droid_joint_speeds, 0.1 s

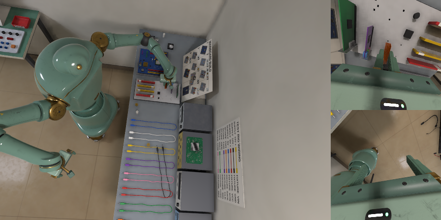R joints 38 143 -29 124 159 -85 25, 300 -458 276, 0 0 -100, 0 -100 0, 110. L joints 83 49 -71 87 113 -112 6, 567 311 54, 0 0 -100, -92 -40 0, 13. Torso joints 230. Base. Camera 647 -355 1371, 0 34 -94, 91 40 14

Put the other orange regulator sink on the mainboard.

[-0.02, -0.02, 0.00, -0.02, -0.01, 0.00, 0.00, 0.00, 0.14, 0.50, -0.15, 0.44, 0.22, 0.03, 1.38, 0.92, 0.000, 0.000, 0.000, 0.00]
